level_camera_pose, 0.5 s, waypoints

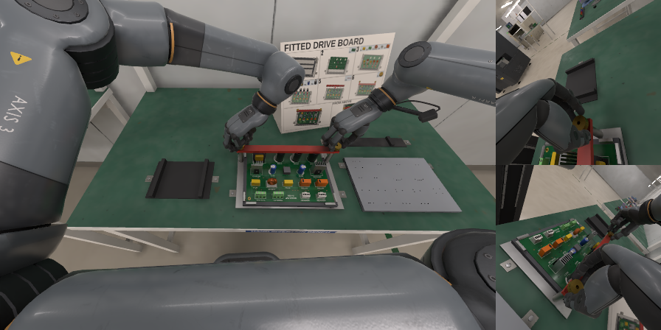R 277 390 337, 0 100 2, -98 1 -22, 24, tips 22 27 123, 25 67 125, 6 68 124, -13 42 57. L -23 389 341, 0 100 0, 91 0 41, 26, tips 18 -26 123, 26 -69 124, 6 -67 124, -14 -43 56. Base. Head -3 56. Camera 476, 0 83 56, 100 0 0
R569597334500600502402501478024t500500500i500500500m500500500r500500500 L494597335500600500591500541026t500500500i500500500m500500500r500500500 B500500500 E500500

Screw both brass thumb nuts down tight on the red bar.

R569597334501600502472502404036t495494500i501506499m500505500r500499508 L494597336500600500518500598036t500506500i500496501m500493500r500502509 B500500499
